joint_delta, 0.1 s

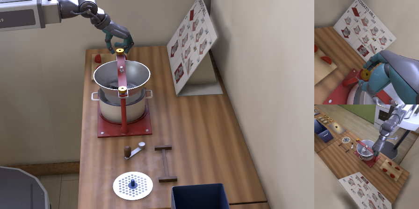R joints 1 91 37 2 -55 -4, 674 5 200, -1 -1 -100, 100 3 -1, 37, tips 15 22 122, 24 73 123, 6 73 123, -9 31 79, -18 32 70. Torso joints 693. Base. Camera 460 -1678 1142, 17 80 -58, 98 -21 0

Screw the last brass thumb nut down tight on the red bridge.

R556500524721425116499t500500500i500501500m500501500r500500499l500500500 B500500500
